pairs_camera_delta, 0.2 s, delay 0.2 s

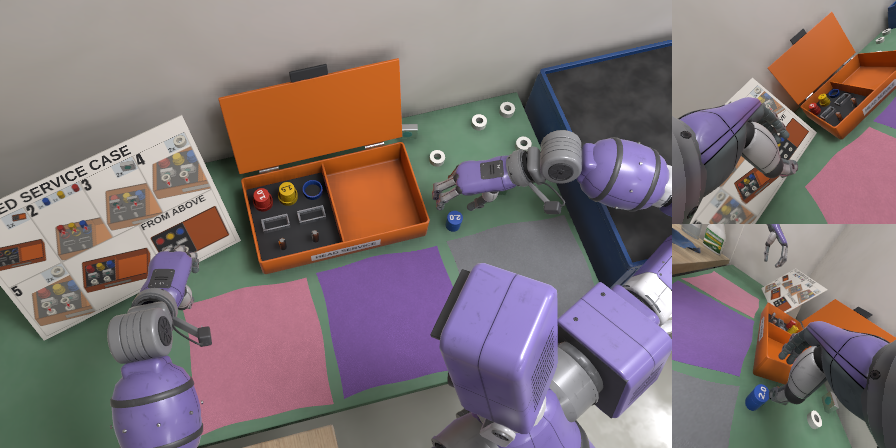R 231 -39 1332, -27 39 88, -96 -13 -23, 48, tips 15 15 124, 24 78 125, 6 79 125, -10 40 66. L -245 100 1167, 3 25 97, -1 97 -25, 37, tips 15 -20 124, 21 -73 126, 4 -73 125, -12 -73 121. Base. Camera 1300, -3 -41 -91

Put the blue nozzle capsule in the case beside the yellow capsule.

R: position x=+7 y=+15 z=+27 rotation rx=-0.1 ry=-0.3 rz=-0.6 grip=-1 thumb thumb_x=+0 thumb_y=+0 thumb_z=+0 index index_x=+0 index_y=+0 index_z=+0 middle middle_x=+0 middle_y=+0 middle_z=+0 ring ring_x=+0 ring_y=+0 ring_z=+0 | L: position x=+0 y=+0 z=+0 grip=-1 thumb thumb_x=+0 thumb_y=+0 thumb_z=+0 | base forward=+0 left=+0 turn_left=+0.0
